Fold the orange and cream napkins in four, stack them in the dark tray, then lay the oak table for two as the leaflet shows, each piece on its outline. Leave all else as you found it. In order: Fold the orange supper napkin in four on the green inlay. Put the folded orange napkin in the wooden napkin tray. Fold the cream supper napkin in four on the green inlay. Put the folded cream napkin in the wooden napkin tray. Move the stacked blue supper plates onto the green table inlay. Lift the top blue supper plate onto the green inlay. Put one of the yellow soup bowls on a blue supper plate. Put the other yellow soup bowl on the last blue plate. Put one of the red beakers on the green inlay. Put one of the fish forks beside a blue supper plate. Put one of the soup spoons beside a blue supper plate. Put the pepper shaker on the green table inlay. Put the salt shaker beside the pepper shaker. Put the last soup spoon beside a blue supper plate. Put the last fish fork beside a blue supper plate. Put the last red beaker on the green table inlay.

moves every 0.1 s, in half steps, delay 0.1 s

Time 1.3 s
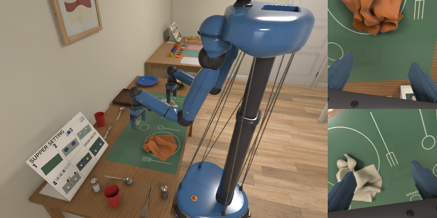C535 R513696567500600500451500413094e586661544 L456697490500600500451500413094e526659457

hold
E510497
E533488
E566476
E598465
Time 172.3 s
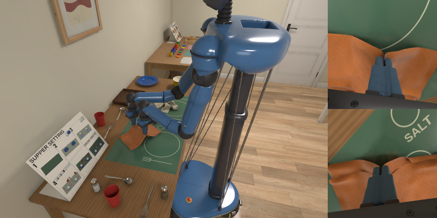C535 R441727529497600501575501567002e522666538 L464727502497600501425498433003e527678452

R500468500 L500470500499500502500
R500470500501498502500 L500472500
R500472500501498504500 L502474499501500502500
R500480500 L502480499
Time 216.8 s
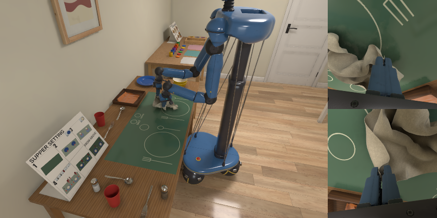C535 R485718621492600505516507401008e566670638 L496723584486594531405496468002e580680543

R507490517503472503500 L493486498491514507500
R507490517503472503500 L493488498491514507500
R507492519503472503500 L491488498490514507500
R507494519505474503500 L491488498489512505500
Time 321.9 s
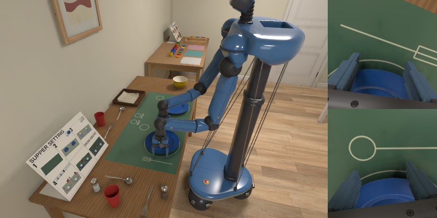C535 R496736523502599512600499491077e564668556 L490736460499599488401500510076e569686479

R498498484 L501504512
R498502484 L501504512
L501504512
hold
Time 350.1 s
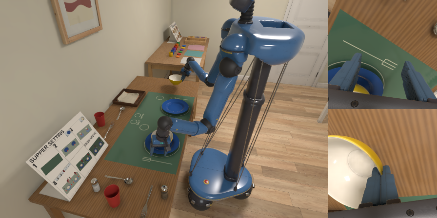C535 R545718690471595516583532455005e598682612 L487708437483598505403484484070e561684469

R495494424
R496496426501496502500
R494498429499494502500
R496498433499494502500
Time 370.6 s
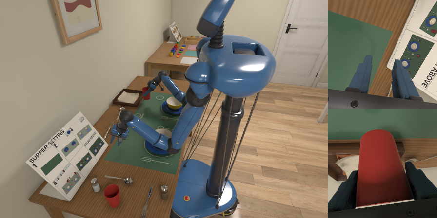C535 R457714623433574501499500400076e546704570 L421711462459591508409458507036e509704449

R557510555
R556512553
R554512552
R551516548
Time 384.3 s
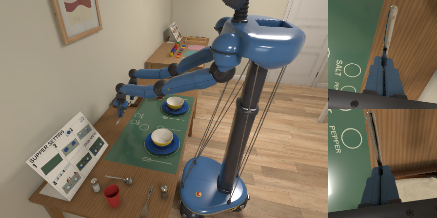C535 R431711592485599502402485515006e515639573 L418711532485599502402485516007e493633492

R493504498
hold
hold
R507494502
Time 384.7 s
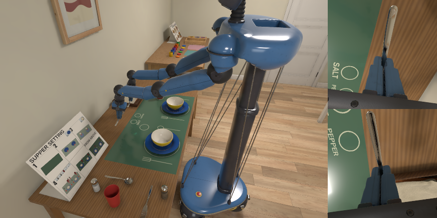C535 R429712590487599502402486515006e515638573 L416713531487599502402487516007e492633492

hold
hold
hold
hold
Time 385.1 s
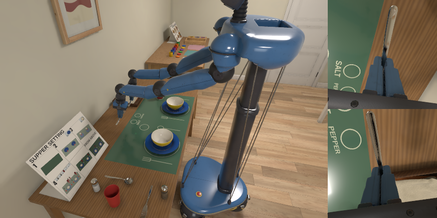C535 R430712591486599502402486515006e515638573 L417712531486599502402486516007e493633492

R512498499500496500500 L506498492500496500500
R529496498500488500500 L516498481500490500500
R549496497499480498500 L525500462500484500500
R563496497501472498500 L531502448500478500500
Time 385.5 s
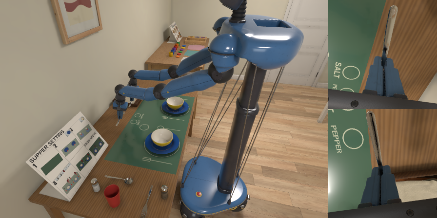C535 R432712591486599502402486510006e518643573 L418712529486599501402486512007e495639490

R572498499501468498500 L536506441500474500500
R577500502501466496500 L537506438499472498500
R578500504501466496500 L537506438501470498500
R577500508499466496500 L536508441499470498500
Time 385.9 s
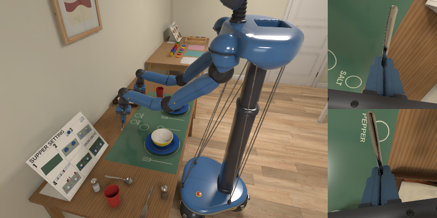C535 R448711591488599499402488487006e533659572 L425713517486599499401486493007e505655482

R575500511499466496500 L536508441499472498500
R574500513501466496500 L536508441499472498500
R573500515501466496500 L536508441499472498500
R573500517501466496500 L534508441499472498500
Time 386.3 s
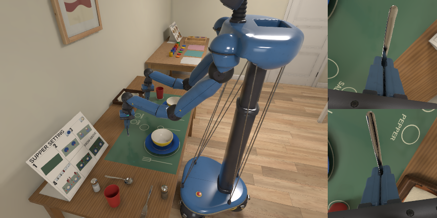C535 R465711593490599497408490462006e545668571 L433715503488599497405488471007e514664474

R574500521503466497500 L531510440500470500500
R575502525504468499500 L531510438500470500500
R574502529504470501500 L531510438500470500500
R575502533504468501500 L531510438501468498500
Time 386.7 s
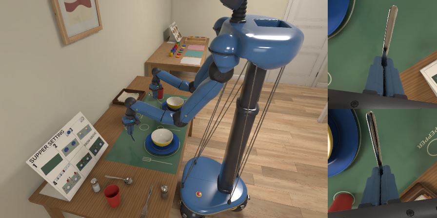C535 R481711597493600496421492439006e557674571 L441717490489599494414488450007e522670467

R576502537506468498500 L531512438501468498500
R573502540506468498500 L531514440499470498500
R570502543504468501500 L532514444500470500500
R570504545504470501500 L533514447500470500500
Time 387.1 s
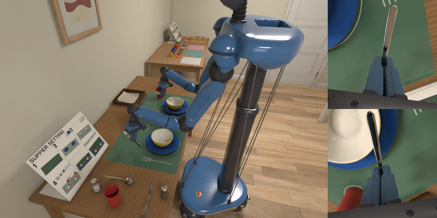C535 R498712606493600498439494421006e569677569 L448720476492599493429489431007e529674461

R566504546504470499500 L537514453500470500500
R561504550504472499500 L540514458500470500500
R561506558504480499500 L548516462499476498500
R563508564501486498500 L551516465499480498500
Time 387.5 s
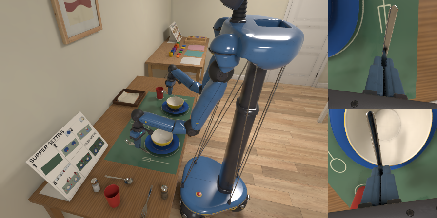C535 R513713616492600499458496409006e576679569 L456723465494599492447490416007e537677457

R565510569499490498500 L555516466502482499500
R564512574499492498500 L557518466502482499500
R556516568501490496500 L558518468499482498500
R545520558501490496500 L557518472499482498500
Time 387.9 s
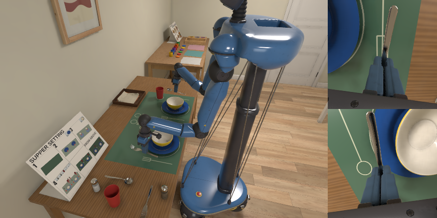C535 R527715631493600498467496406006e578679572 L468727457496600492460491409007e549680454

R530526542499492496500 L552520479502484499500
R515536525499494496500 L548520485502488499500
R506554513497496497500 L545520490502492499500
R502566508495498497500 L540520495502494499500
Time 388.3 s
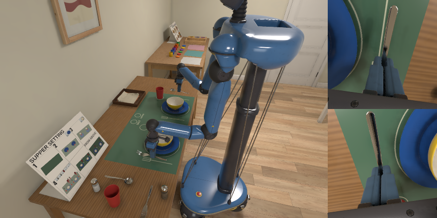C535 R534722641497600496473496404006e578678577 L480732452498600492471492405007e561681453

R499556504 L531514498
R496538501500498500500 L518508499500498500500
R498518501500498500500 L508504500
R500504500
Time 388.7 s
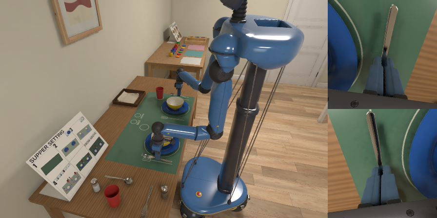C535 R534734642498600494474493404006e577677578 L487735452498600493474493404007e568681453

hold
hold
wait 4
L502498501
hold
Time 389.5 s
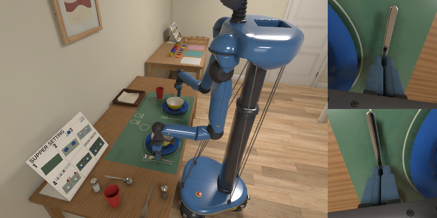C535 R534735642498600494475493404006e577677578 L487735452498600493474493404007e568681453

L500500500
hold
R501500502
L500502500
R500504500 L500506500
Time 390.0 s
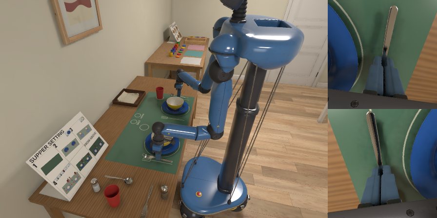C535 R534735642498600494475493403006e577677578 L487735452498600493474493404007e568681453

R500508500 L500508500
R502510499 L500508500
R500510500 L500510500
R500510500 L500512500
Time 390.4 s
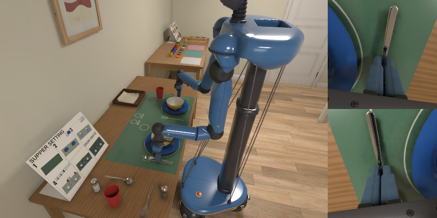C535 R534736642498600493475493404006e577677578 L487737452498600493474493404007e568681453

R500510500 L500512500
R500508500 L500508500
R501504502 L500504500
R501502502 L500502500
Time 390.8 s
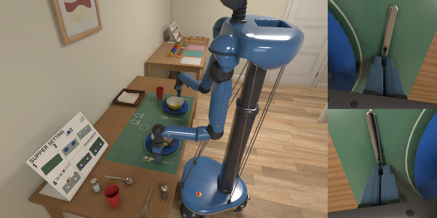C535 R534739642498600493475493404006e577677578 L487739452498600493474493404007e568681453

hold
L500502500502500499500
hold
hold
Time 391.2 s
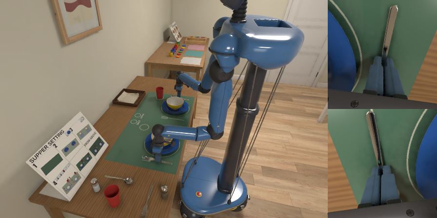C535 R534739643498600494475493403006e577677578 L487739452498600493474493404007e568681453

R499500498498502499510 L500502500500500500510
R499500498498502499507 L500502500500500500506
R500498500500500500500
hold
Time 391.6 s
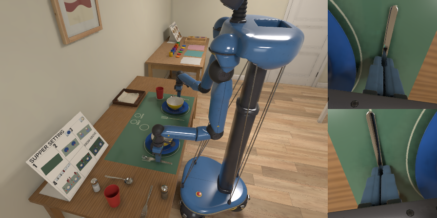C535 R534739642499600493474493404006e577677579 L487739452498600493474493404007e568681453

hold
hold
R500500500500500500507 L500500500500500500507
hold
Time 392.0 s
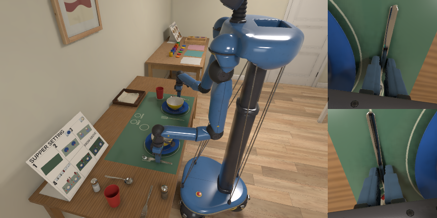C535 R534739642499600493474493404013e577677579 L487740452498600494474493404013e568681453

hold
hold
hold
hold
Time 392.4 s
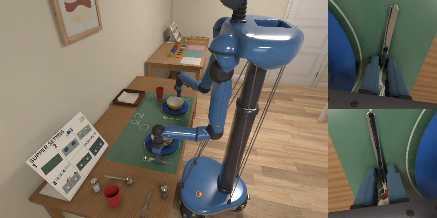C535 R534739642499600493474493404020e577677579 L487740452498600494474493404020e568681453

R500500500500500500504 L500500500500500500504
hold
hold
hold
R500488500 L502490499
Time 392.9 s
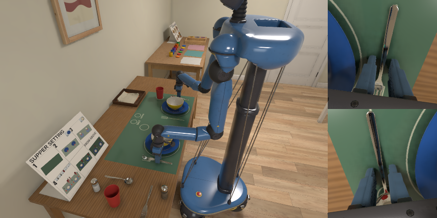C535 R534739643499600493474493404024e577677579 L487740452498600494474493404024e568681453

R502476499 L502476499
R502462499 L500462500
R500452500501500502507 L499450498500500500505
R502454501505500505500 L497446490504502505500
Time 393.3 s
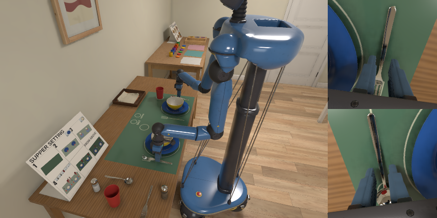C535 R534734642499600493474493404024e577677579 L487735452498600494474493404024e568681453

R507462504508500506514 L493450481509504512510
R510466508508500508500 L491454465510504514500
R515470508508502508521 L489456451510504514509
R519474507510502508500 L487460445510504514500
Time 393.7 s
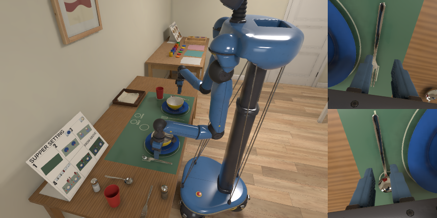C535 R536725644494600498474497403035e579678576 L486724448491600499473496404034e569681454

R519476507510502508505 L487466444510504514504
R517478508508502506500 L489474443508504512500
R515480508505504505505 L491478444506504513503
R516482504503506503500 L494482441506504513500
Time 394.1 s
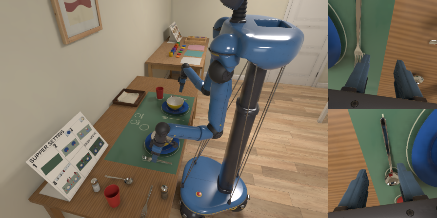C535 R540719645488599506473502404050e582679573 L483716435480598507470501405043e567681455

R516484504503506503505 L497484437506504513504
R514484505503506503500 L498484432504504514500
R514484505501506502505 L499484430504506514504
R516486504501506502500 L503486429506506513500
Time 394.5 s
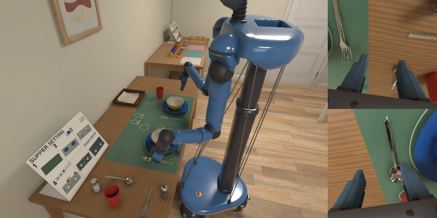C535 R543716646485599509468504405060e584679571 L482712421470595512466502406050e564681454

R516486504503506503505 L506488432506504513503
R516488504503506503500 L510492437503504512500
R516488504501506502505 L513492442503504512504
R517490502501506502500 L518492454506504513500
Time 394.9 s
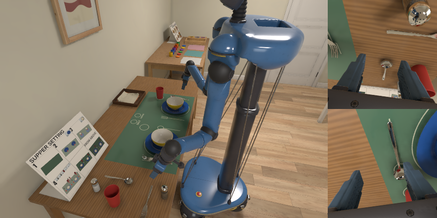C535 R546713647484598511464504407070e585680571 L483709406462591518462502408057e559681450

R517490502502508501506 L521496463506504513503
R519490503502506501500 L527504470504504515500
R519492503502506501506 L531510475507504517503
R519492501502506501500 L537520477507504517500
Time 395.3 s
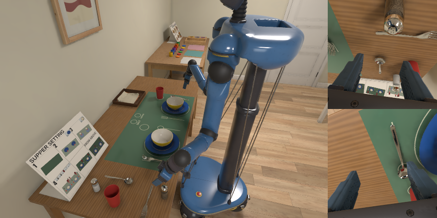C535 R550710648483598513459505409081e586680570 L488709397453585523459501409064e558681447

R521492501501506502505 L542530478507504517500
R521494501501504502500 L544536480507504517500
R521496501502504501500 L545538482506504515504
R515496500502504501500 L534530487503504512500
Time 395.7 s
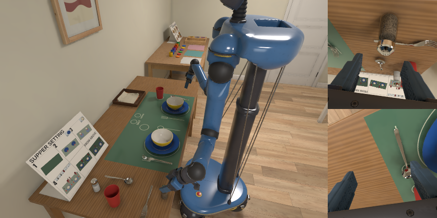C535 R555709648482597515455505411092e587680568 L497715392442576530455501411067e560681448

R511498501 L521518492502502508500
L512508497
R500500500
L500500500
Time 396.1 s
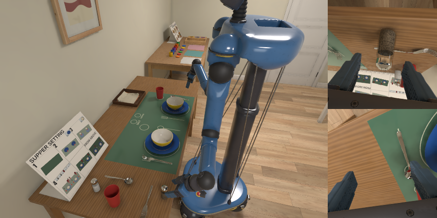C535 R557708648481597516453506412092e588680567 L503720390438571532454500411071e561681448

hold
hold
hold
L496504501
L492508502500500500497
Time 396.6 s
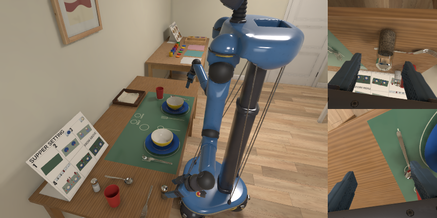C535 R557708648482597516454506412092e588680567 L503720390438572532454500411071e561681448

L487516506
L482522509
L478524510
L477526508
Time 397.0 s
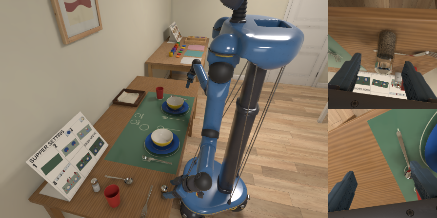C535 R557708648482597516454506412092e588680567 L501722391438572532454500411071e561681448

L477526508499500498497
L477526508499500498495
L477524508
L479522508
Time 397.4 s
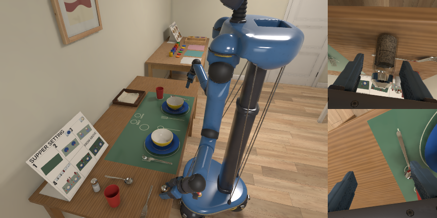C535 R557708648482597516454506412092e588680567 L495729393439572532453500412063e560681448

L485516506
L491510505
L497504503
L498502501
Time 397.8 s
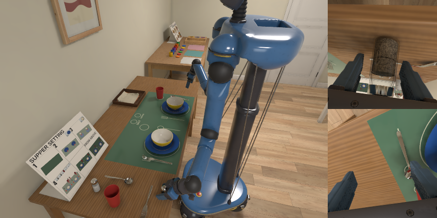C535 R557708648482597516454506412092e588680567 L491733395439572532453500412063e560681448

L500500500
hold
L500500500500500500495
L500500500
hold
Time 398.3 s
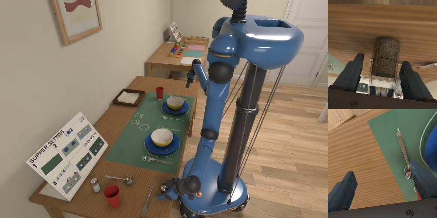C535 R557708648482597516454506412092e588680567 L491733395439572532453500412063e560681448

hold
L500500500500500500495
hold
L500498500500500500495
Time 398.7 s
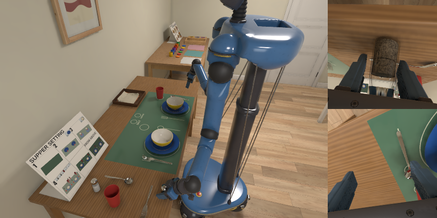C535 R557708648482597516454506412092e588680567 L491733395439572532453500412053e560681448

hold
L500500500500500500495
hold
L500500500500500500495
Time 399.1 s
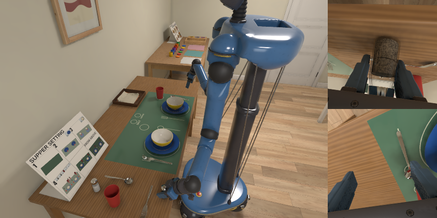C535 R557708648482597516454506412092e588680567 L491733395439572532453500412043e560681448

hold
L500500500500500500495
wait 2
L500486500
L496470501
